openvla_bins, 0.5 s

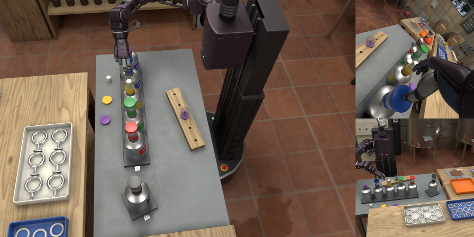R -223 -242 1308, -3 52 85, 12 85 -52, 58, tips 13 4 105, 20 74 106, 5 74 105, -8 33 56, -18 33 50. Base. Camera 1250, 4 -53 -85

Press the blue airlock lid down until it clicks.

130 133 136 128 128 128 178 128 129 128 128 128 128 128 128 128 128 128 128 128 128 128 128 128 128
